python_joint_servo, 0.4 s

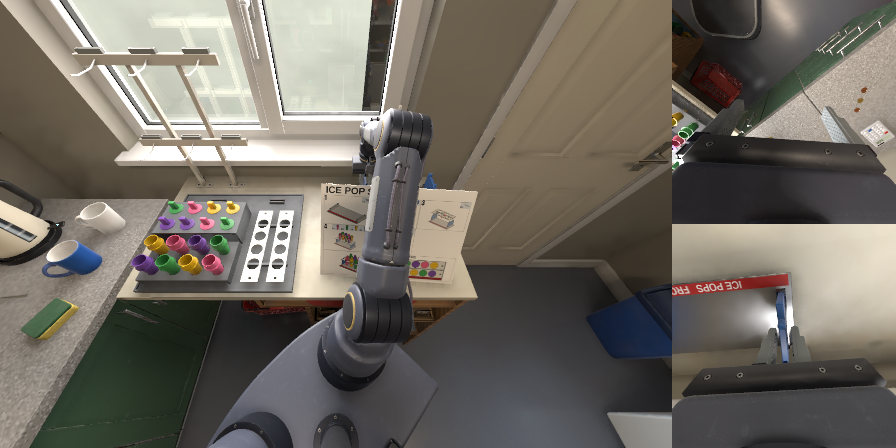R joints 40 36 -8 68 -10 62 2, 415 -602 75, 0 0 -100, 70 71 0, 18. L joints 28 1 2 81 -18 89 -28, 343 463 322, 0 0 -100, 0 100 0, 110. Torso joints 581. Base. Head -45 53. Camera 25 -53 687, 43 -43 -80, -70 -71 0
right.servo_j([0.699, 0.623, -0.146, 1.195, -0.179, 1.075, 0.040])
right.gripper.move(0.018)
left.servo_j([0.490, 0.015, 0.032, 1.406, -0.313, 1.561, -0.480])
left.gripper.move(0.110)
torso.move(0.581)
base.move(0.000, 0.000, 0.000)
head.move(-0.780, 0.918)

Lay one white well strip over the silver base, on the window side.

right.servo_j([0.696, 0.612, -0.146, 1.191, -0.179, 1.090, 0.039])
right.gripper.move(0.030)
head.move(-0.778, 0.918)
